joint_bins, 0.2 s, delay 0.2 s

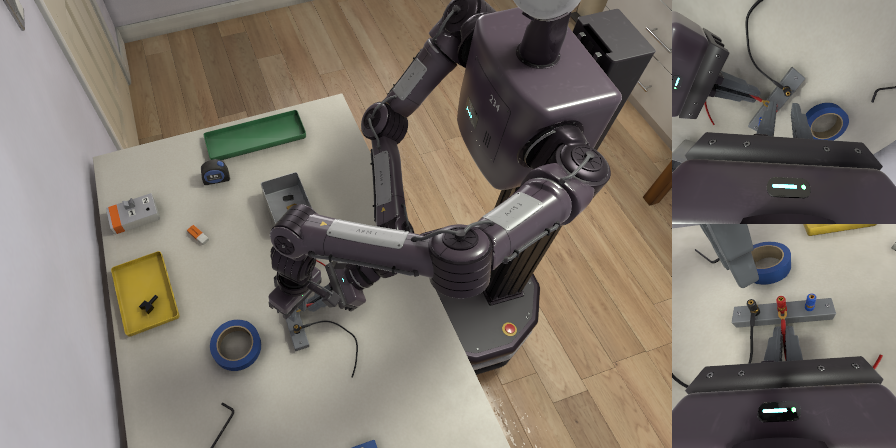R joints 44 -6 -89 69 34 -70 -125, 560 164 29, 82 3 -57, 4 -100 0, 5. L joints 101 27 -113 70 -75 10 80, 603 203 106, 7 5 -100, 81 58 8, 21. Torso joints 707. Base. Camera 628 682 1199, -13 -52 -85, -96 28 -2

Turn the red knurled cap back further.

138 130 131 143 131 107 125 0 140 150 124 152 130 114 104 48 128 128 128 128
